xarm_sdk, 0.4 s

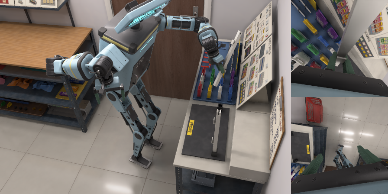R 220 -508 434, 0 -1 -100, -82 -57 1, 110. L 567 153 211, 43 3 -90, 72 -62 32, 20. Base. Camera 949 -1276 1448, -40 59 -70, 87 48 -10
right.set_servo_cartesian([220.0, -508.0, 434.3, 179.5, -0.3, -55.1])
right.set_gripper_position(850)
left.set_servo_cartesian([567.1, 153.3, 210.9, 160.5, -16.4, 55.1])
left.set_gripper_position(153)
base.move(0.0, 0.0, 0.0)

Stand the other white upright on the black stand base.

right.set_servo_cartesian([219.8, -508.0, 434.6, 179.6, -0.3, -55.1])
left.set_servo_cartesian([572.0, 108.4, 217.5, 162.5, -30.4, 43.9])
left.set_gripper_position(0)
base.move(0.0, -0.1, 0.0)
